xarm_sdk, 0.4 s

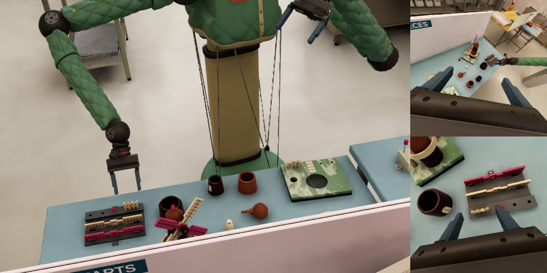R 653 -659 98, 57 -6 -82, -11 -99 0, 72. L 682 -36 597, 35 -74 -57, -85 -50 13, 110. Base. Camera 1935 -627 1269, -77 16 -61, 27 96 -8
right.set_servo_cartesian([653.4, -658.8, 98.0, 180.0, -35.3, -6.4])
right.set_gripper_position(555)
left.set_servo_cartesian([681.9, -36.4, 596.8, 167.0, -53.9, -48.9])
left.set_gripper_position(850)
base.move(0.0, 0.0, 0.0)

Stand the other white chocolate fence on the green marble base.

right.set_servo_cartesian([667.0, -660.1, 53.2, 180.0, -35.2, -6.4])
left.set_servo_cartesian([682.7, -36.8, 596.4, 167.0, -53.8, -48.9])
